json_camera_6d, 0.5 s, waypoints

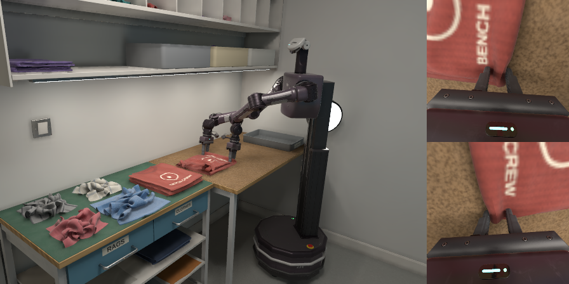R -61 80 2242, -13 98 14, -58 3 -81, 31. L 123 123 2114, -14 98 14, 58 -3 81, 31. Base. Camera 1517, 3 -96 -28
{"right": {"position": [-0.061, 0.080, 2.242], "rotation": [0.802, 0.190, -0.567, -0.582, 0.035, -0.812], "gripper": 0.031}, "left": {"position": [0.123, 0.123, 2.114], "rotation": [-0.800, -0.190, 0.568, 0.583, -0.030, 0.812], "gripper": 0.031}, "base": [0.000, 0.000, 0.000]}

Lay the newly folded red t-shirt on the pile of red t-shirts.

{"right": {"position": [-0.064, 0.083, 2.239], "rotation": [0.803, 0.191, -0.565, -0.581, 0.035, -0.813], "gripper": 0.015}, "left": {"position": [0.120, 0.126, 2.110], "rotation": [-0.800, -0.192, 0.568, 0.584, -0.035, 0.811], "gripper": 0.015}, "base": [0.000, 0.000, 0.000]}
